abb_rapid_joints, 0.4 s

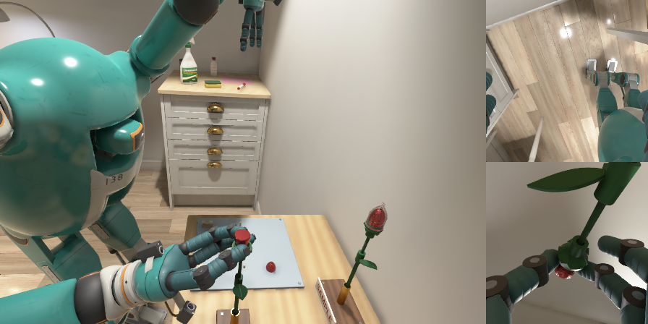R joints 59 82 -76 127 -77 -75 26, 517 -239 212, 83 27 48, -14 95 -29, 22, tips 0 -14 146, 12 35 147, -12 14 147. L joints 150 2 83 100 -128 -114 7, 363 354 407, 0 0 -100, 0 -100 0, 126, tips 0 75 145, 12 -74 147, -12 -74 147. Torso joints 417. Base. Camera 570 -473 477, -20 85 -49, 96 27 7
T_ROB_R: MoveAbsJ [59.2,81.8,-76.1,127.0,-77.4,-74.7,25.8], vmax, fine, tool0;
T_ROB_R: g_MoveTo 22.0;
T_ROB_R: Set_thumb [0.0,-14.3,145.9];
T_ROB_R: Set_index [11.5,35.5,146.8];
T_ROB_R: Set_middle [-11.5,14.1,146.9];
T_ROB_L: MoveAbsJ [150.2,1.9,83.3,100.0,-128.5,-114.3,6.9], vmax, fine, tool0;
T_ROB_L: g_MoveTo 126.1;
T_ROB_L: Set_thumb [0.0,75.1,145.5];
T_ROB_L: Set_index [11.5,-74.1,146.5];
T_ROB_L: Set_middle [-11.5,-74.1,146.5];
Set_torso [416.7];
Set_base [0.0,0.0,0.0];

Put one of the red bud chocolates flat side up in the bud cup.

T_ROB_R: g_MoveTo 24.1;
T_ROB_R: Set_thumb [0.0,-15.7,145.8];
T_ROB_R: Set_index [11.5,37.5,146.8];
T_ROB_R: Set_middle [-11.5,16.3,147.0];
Set_base [0.2,-0.1,0.0];
